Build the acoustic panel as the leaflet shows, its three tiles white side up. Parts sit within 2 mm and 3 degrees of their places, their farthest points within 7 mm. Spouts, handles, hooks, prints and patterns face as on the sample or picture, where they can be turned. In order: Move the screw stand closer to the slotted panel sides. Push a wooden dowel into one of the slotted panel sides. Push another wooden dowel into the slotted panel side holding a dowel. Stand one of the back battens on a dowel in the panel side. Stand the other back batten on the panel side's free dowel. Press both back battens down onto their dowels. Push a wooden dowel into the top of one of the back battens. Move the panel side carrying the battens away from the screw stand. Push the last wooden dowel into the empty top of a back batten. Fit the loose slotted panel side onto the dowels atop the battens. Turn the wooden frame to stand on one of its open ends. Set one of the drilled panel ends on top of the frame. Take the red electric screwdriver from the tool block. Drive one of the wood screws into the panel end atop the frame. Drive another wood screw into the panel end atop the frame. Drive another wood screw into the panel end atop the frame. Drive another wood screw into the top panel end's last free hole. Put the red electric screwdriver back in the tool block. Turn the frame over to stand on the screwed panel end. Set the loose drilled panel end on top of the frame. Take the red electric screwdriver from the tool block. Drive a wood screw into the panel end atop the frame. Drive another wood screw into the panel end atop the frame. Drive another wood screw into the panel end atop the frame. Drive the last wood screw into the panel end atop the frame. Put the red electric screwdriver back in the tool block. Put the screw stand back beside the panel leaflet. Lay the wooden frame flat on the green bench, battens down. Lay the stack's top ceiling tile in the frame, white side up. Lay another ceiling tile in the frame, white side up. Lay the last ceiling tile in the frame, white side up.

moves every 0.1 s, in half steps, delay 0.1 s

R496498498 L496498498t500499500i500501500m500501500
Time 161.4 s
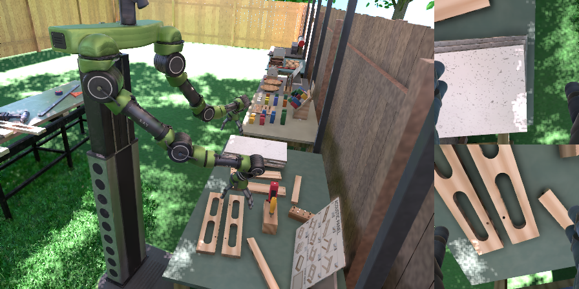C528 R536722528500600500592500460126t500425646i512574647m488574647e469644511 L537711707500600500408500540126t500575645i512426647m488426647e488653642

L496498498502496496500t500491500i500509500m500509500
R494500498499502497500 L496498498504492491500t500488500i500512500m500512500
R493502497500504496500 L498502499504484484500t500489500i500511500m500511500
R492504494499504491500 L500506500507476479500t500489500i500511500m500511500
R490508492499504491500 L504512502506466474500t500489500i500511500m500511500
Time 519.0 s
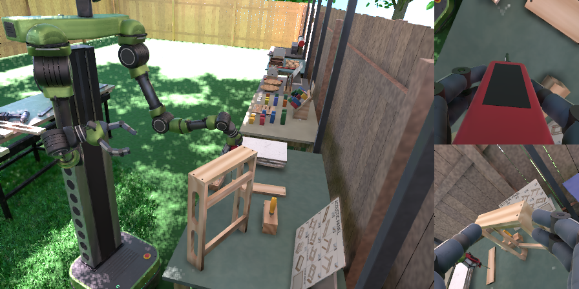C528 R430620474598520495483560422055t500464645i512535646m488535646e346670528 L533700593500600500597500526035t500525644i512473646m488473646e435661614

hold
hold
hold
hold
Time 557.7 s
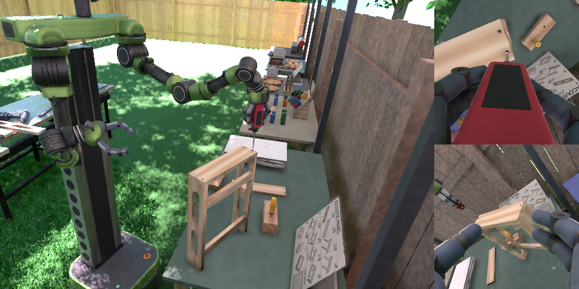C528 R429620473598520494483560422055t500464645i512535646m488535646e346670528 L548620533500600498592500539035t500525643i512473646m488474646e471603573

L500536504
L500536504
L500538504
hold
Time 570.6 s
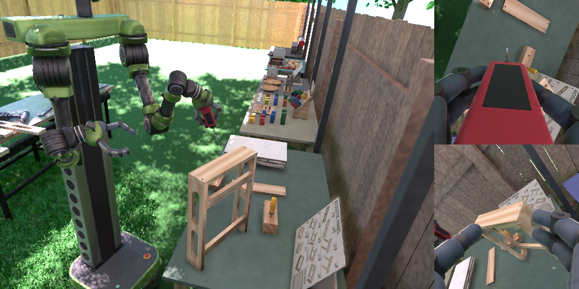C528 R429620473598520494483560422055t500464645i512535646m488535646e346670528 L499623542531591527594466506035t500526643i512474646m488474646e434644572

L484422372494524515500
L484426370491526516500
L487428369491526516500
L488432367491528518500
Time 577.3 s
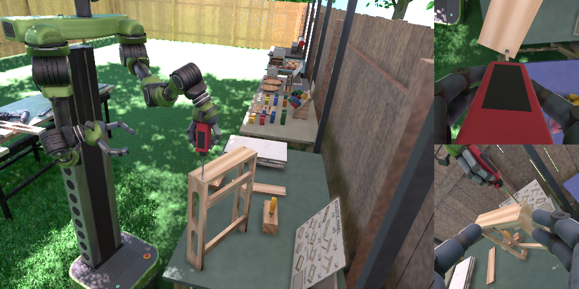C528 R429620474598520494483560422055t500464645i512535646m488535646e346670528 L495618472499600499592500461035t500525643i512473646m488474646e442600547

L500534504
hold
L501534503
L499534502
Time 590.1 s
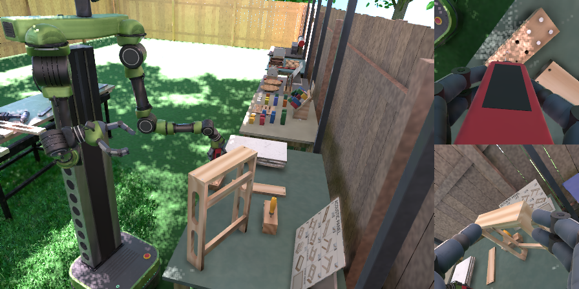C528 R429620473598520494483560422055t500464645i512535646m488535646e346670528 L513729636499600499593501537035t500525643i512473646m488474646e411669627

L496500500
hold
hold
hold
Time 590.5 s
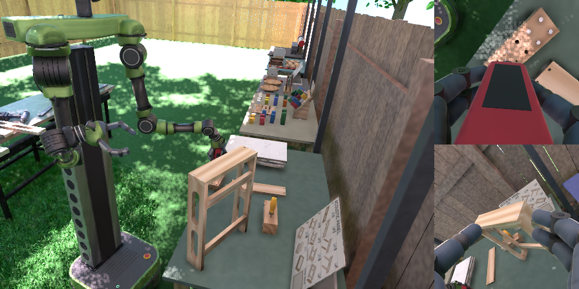C528 R429620474598520494483560422055t500464645i512535646m488535646e346670528 L513729636499600499593501537035t500525643i512474646m488474646e410669627

hold
hold
hold
hold
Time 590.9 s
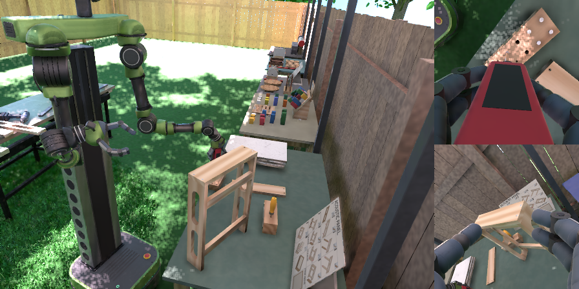C528 R429620474598520494483560422055t500464645i512535646m488535646e346670528 L512729636499600499593501537035t500525643i512474646m488474646e410669627

hold
hold
hold
hold
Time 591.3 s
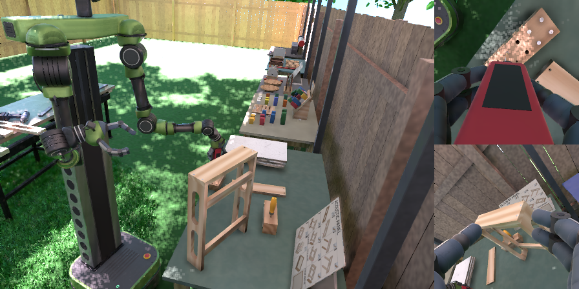C528 R429620474598520494483560422055t500464645i512535646m488535646e346670528 L512729636499600499593501537035t500525643i512474646m488474646e410669627

hold
hold
hold
hold
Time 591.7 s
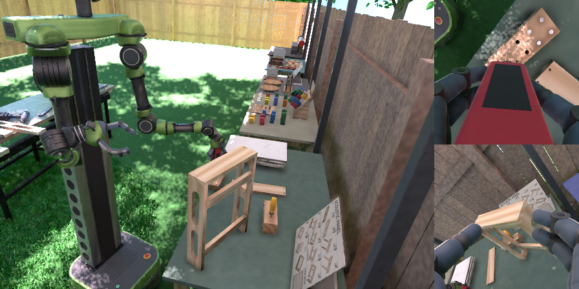C528 R429620474598520494483560422055t500464645i512535646m488535646e346670528 L512729636499600499593501537035t500525643i512474646m488474646e410669627

hold
hold
hold
L498480499
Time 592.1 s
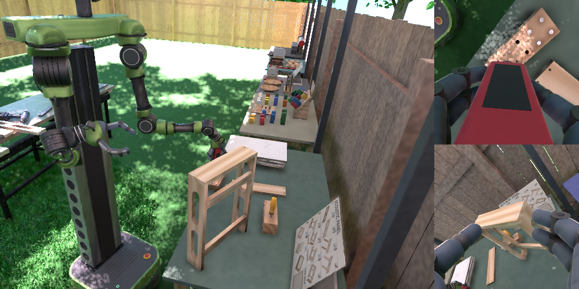C528 R429620474598520494483560422055t500464645i512535646m488535646e346670528 L512729636499600499593501537035t500525643i512474646m488474646e410669627

L500460500
L500438500
L500426500
L503418493501500498500
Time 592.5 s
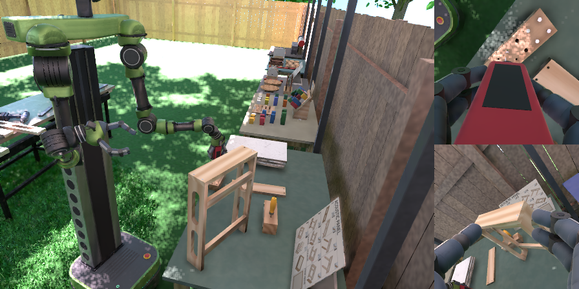C528 R429620474598520494483560422055t500464645i512535646m488535646e346670528 L512721636499600499593501537035t500525643i512474646m488474646e410669627

L509412482503500499500
L521400465503502497500
L530388449505504498500
L536380435505506498500
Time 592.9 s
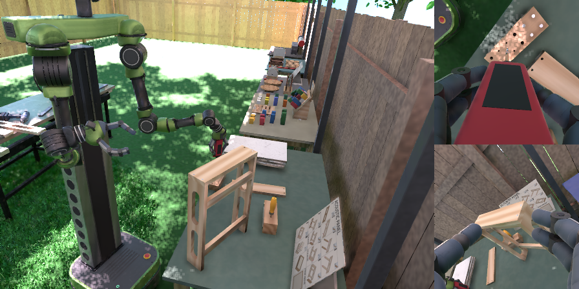C528 R429620474598520494483560422055t500464645i512535646m488535646e346670528 L515709632500600501593500536035t500525643i512474646m488474646e413669626

L538376425505506498500
L537374420505506498500
L536374418503506499500
L534374417503506499500
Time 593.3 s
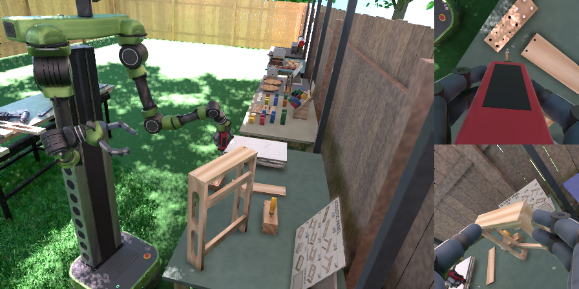C528 R429620474598520494483560422055t500464645i512535646m488535646e346670528 L521690621501600504594498533035t500525643i512474646m488474646e424666623

L533376414503506499500
L534376412503506499500
L532376412503506499500
L530376411503508499500
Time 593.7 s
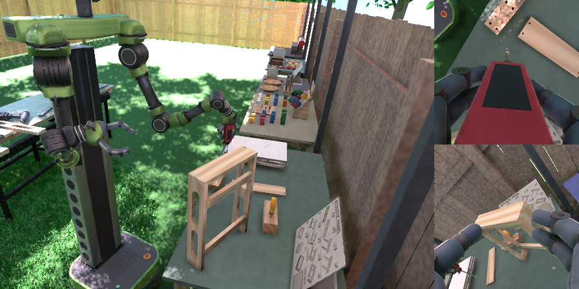C528 R429620474598520494483560422055t500464645i512535646m488535646e346670528 L527672608502600505595497530035t500525643i512474646m488474646e437661617

L528378410
L529378408500508500500
L527380407500508500500
L525380407500508500500
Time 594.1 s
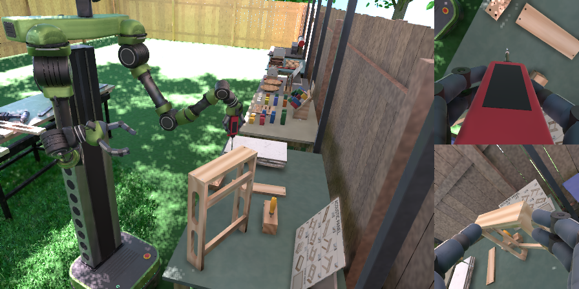C528 R429620474598520494483560422055t500464645i512535646m488535646e346670528 L532652592502600506597496526035t500525643i512474646m488474646e449653609

L524380406500508500500
L523380403498508499500
L521382403497508501500
L520384400497508501500
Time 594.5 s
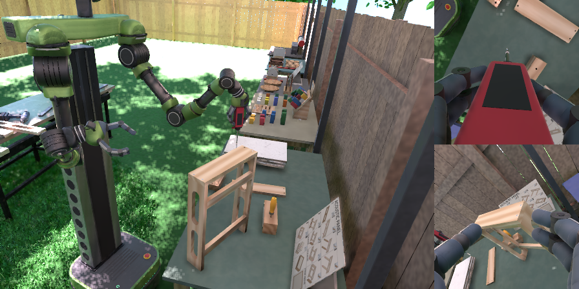C528 R429620474598520494483560422055t500464645i512535646m488535646e346670528 L536637580502600506597497522035t500525643i512474646m488474646e460641599

L518384399497508501500
L516386398496508500500
L515388396495508502500
L511390394495508502500
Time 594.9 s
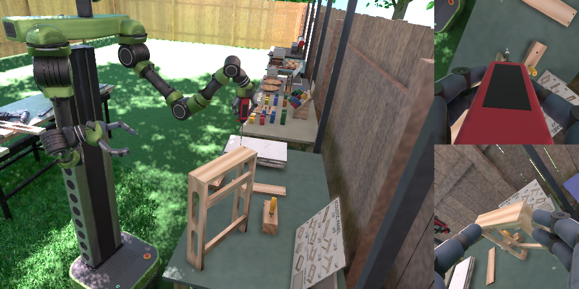C528 R429620474598520494483560422055t500464645i512535646m488535646e346670528 L539621564501600504598498518035t500525643i512474646m488474646e467627588

L510394392495508502500
L506406390492508503500
L504424396492508503500
L500460420
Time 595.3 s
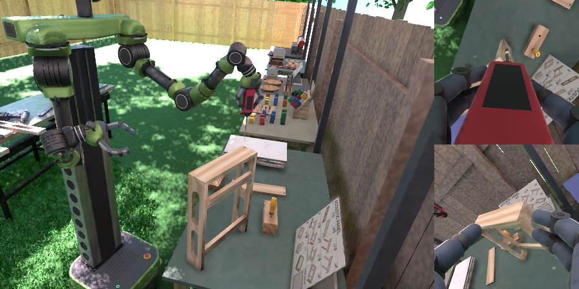C528 R429620473598520494483560422055t500464645i512535646m488535646e346670528 L541606547500600501599500514035t500525643i512474646m488474646e471610578

L497492449495504502500
L497510475
hold
hold
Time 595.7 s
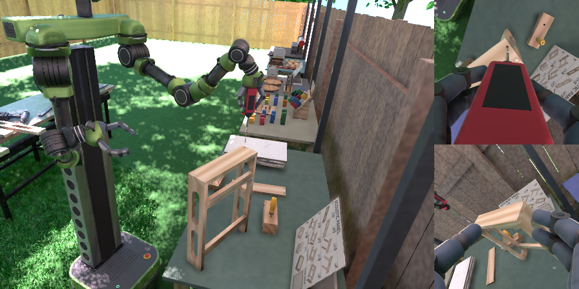C528 R429620473598520494483560422055t500464645i512535646m488535646e346670528 L541606540498600499599502512035t500525643i512474646m488474646e471607576

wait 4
L497496503
L496496505
hold
hold
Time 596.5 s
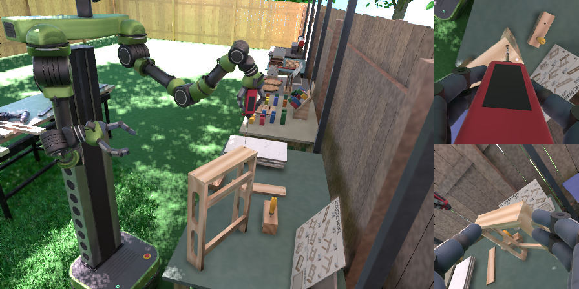C528 R429620473598520494483560422055t500464645i512535646m488535646e346670528 L541606540498600499599502512035t500525643i512474646m488474646e471608576

L496496505
hold
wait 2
L497502503
L497508501
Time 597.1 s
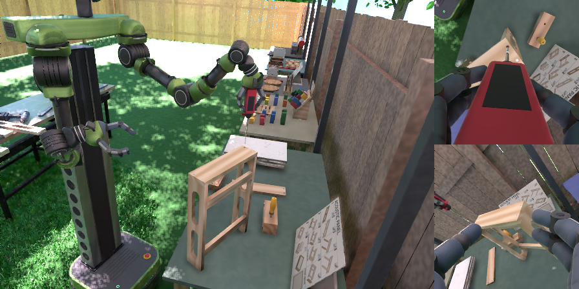C528 R429620473598520494483560422055t500464645i512535646m488535646e346670528 L541606541498600499599502512035t500525643i512474646m488474646e471608576

L497514501
L497516501
hold
hold
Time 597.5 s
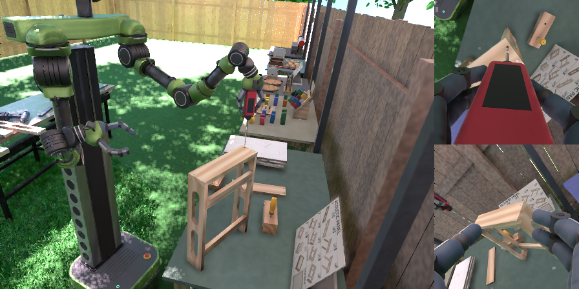C528 R429620473598520494483560422055t500464645i512535646m488535646e346670528 L541609540498600499599502512035t500525643i512474646m488474646e470610576

hold
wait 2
L497506503
L497514503
L497524503
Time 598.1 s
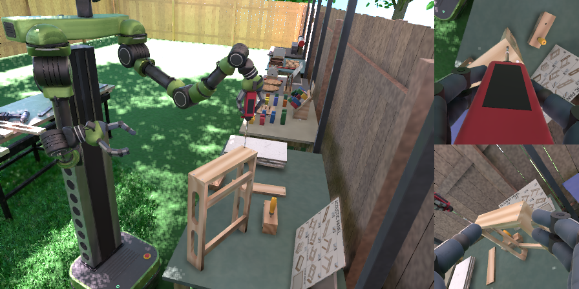C528 R429620473598520494483560422055t500464645i512535646m488535646e346670528 L540610540498600499599502512035t500525643i512474646m488474646e470611576

L497526501t500460479m500536484
L497526501
L497524503
L497516503
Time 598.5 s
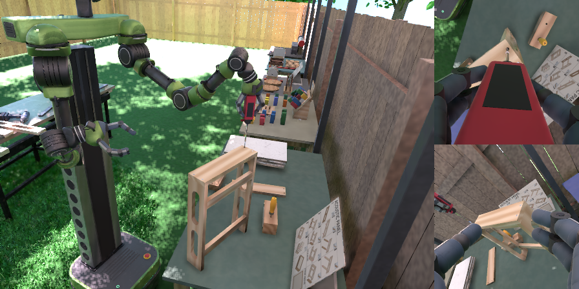C528 R429620473598520494483560422055t500464645i512535646m488535646e346670528 L541614540498600499599502512035t500526643i512474646m488474646e469614577

hold
hold
hold
hold
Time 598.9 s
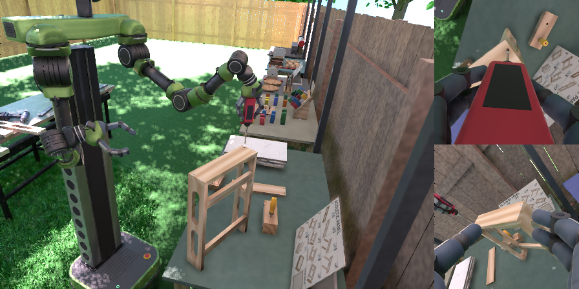C528 R429620473598520494483560422055t500464645i512535646m488535646e346670528 L540616540499600499599502512035t500526643i512474646m488474646e468615577

L497502503
L497508503
L497514503
L497520503
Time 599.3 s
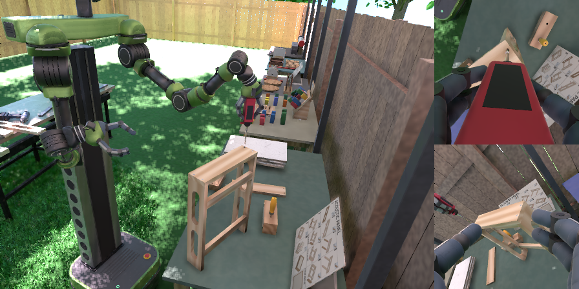C528 R429620473598520494483560422055t500464645i512535646m488535646e346670528 L540616540499600499599501512035t500526643i512474646m488474646e468615577

L499524502
L499526502
L502528501
Lt500460478m500534486
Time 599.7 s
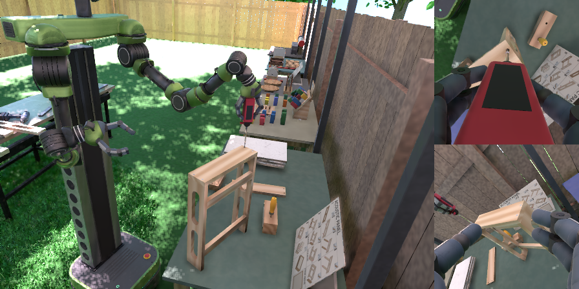C528 R429620474598520494483560422055t500464645i512535646m488535646e346670528 L540617540500600498599500513035t500526643i512474646m488474646e468615578

L501528503
L501530503
hold
L499532502
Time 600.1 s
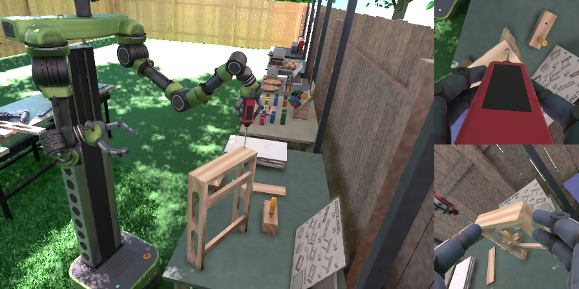C528 R429620473598520494483560422055t500464645i512535646m488535646e346670528 L540617540500600499599500513035t500525643i512473646m488474646e468615578

L499532502
L499532502
hold
L501532503
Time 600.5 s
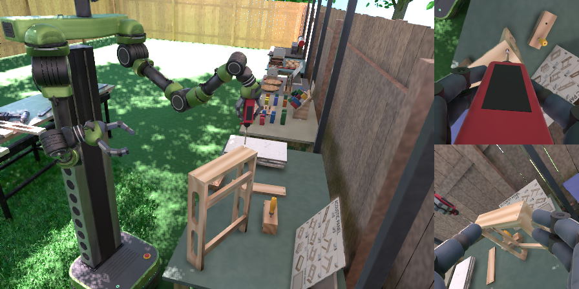C528 R429620473598520494483560422055t500464645i512535646m488535646e346670528 L540617540500600499599500513035t500525643i512473646m488474646e468615578

L501532503
L501532503
L499532502
L499532502
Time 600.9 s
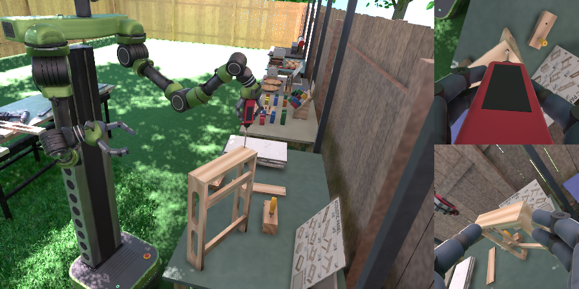C528 R429620473598520494483560422055t500464645i512535646m488535646e346670528 L540618540500600499599500513035t500525643i512473646m488474646e468616578

L499534502
hold
hold
L501534503
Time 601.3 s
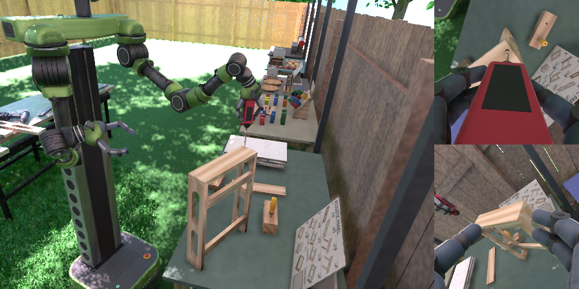C528 R429620474598520494483560422055t500464645i512535646m488535646e346670528 L540618540500600499599500513035t500525643i512473646m488474646e468616578

hold
L501534503
hold
L501534503
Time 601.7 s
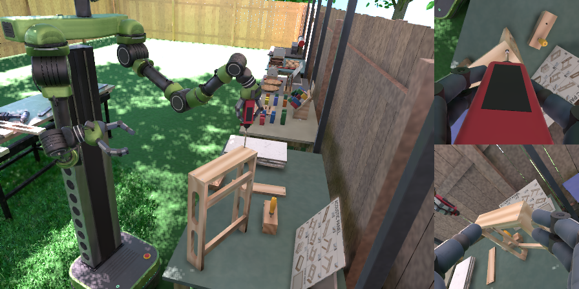C528 R429620473598520494483560422055t500464645i512535646m488535646e346670528 L540619540500600499599500513035t500525643i512473646m488474646e468616578

hold
L499534502
L499534502
L499534502
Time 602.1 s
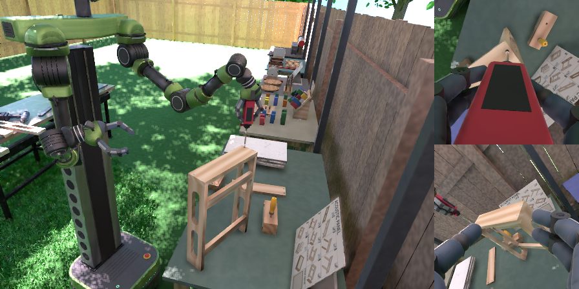C528 R429620473598520494483560422055t500464645i512535646m488535646e346670528 L540619540500600499599500513035t500525643i512473646m488474646e468616578

L501536503
hold
L501536503
hold
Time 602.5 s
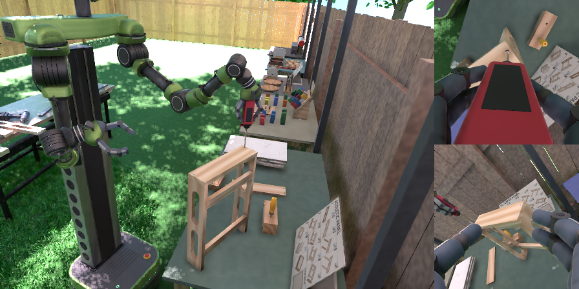C528 R429620474598520494483560422055t500464645i512535646m488535646e346670528 L540619540500600499599500513035t500525643i512473646m488474646e468617578

hold
L502536501
hold
L499536502
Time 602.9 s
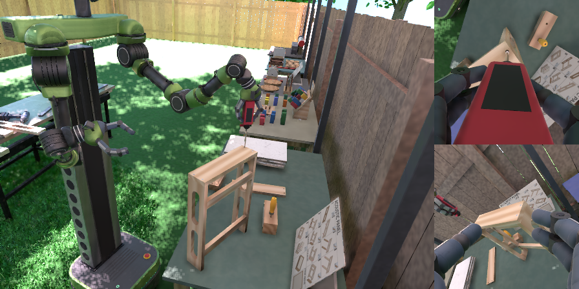C528 R428620474598520494483560422055t500464645i512535646m488535646e346670528 L540620540500600499599500514035t500525643i512473646m488474646e468617578

L499536502
L499538502
hold
hold
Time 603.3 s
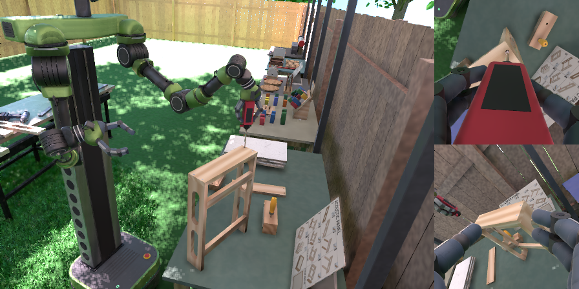C528 R428620474598520494483560422055t500464645i512535646m488535646e346670528 L540620540500600499599500514035t500525643i512473646m488474646e467617578

L502538501
hold
L502538501
L501538503
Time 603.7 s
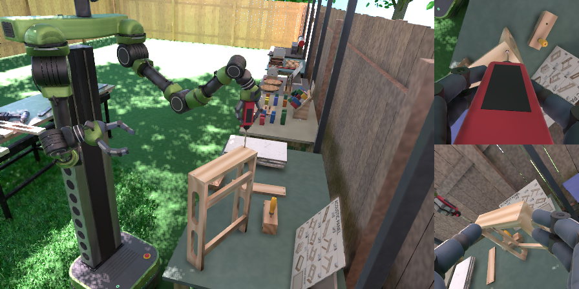C528 R428620474598520494483560422055t500464645i512535646m488535646e346670528 L540620540500600499599500514035t500525643i512473646m488474646e467617578

L501538503
L501540503
hold
hold
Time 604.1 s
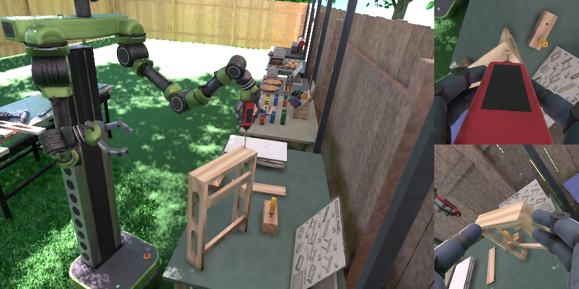C528 R428620474598520494483560422055t500464645i512535646m488535646e346670528 L540621540500600499599500514035t500525643i512473646m488474646e467617578

L502540501
L502540501
hold
L501540503
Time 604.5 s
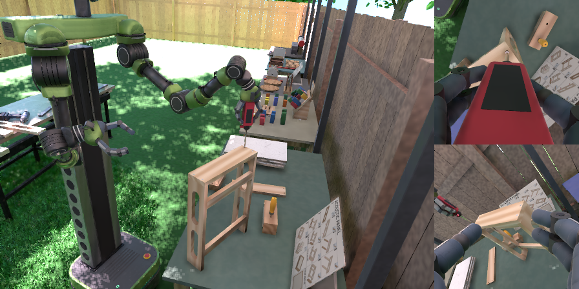C528 R428620474598520494483560422055t500464645i512535646m488535646e346670528 L540621540500600499599500514035t500525643i512473646m488474646e467618578

L501542503
hold
hold
L502542501
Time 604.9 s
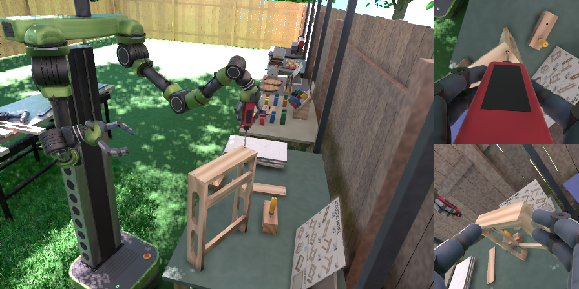C528 R428620474598520494483560422055t500464645i512535646m488535646e346670528 L540621541500600498599500514035t500525643i512473646m488474646e467618578

hold
hold
hold
hold
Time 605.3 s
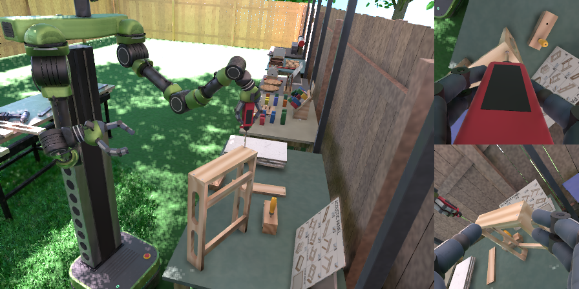C528 R428620474598520494483560422055t500464645i512535646m488535646e346670528 L540622540500600498599500514035t500525643i512473646m488474645e467618578

hold
hold
hold
hold
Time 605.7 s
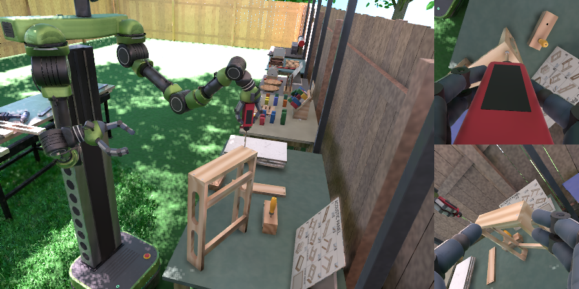C528 R428620474598520494483560422055t500464645i512535646m488535646e346670528 L540622540500600499599500514035t500525643i512473646m488474646e467618578

hold
L499538502
hold
L499538502
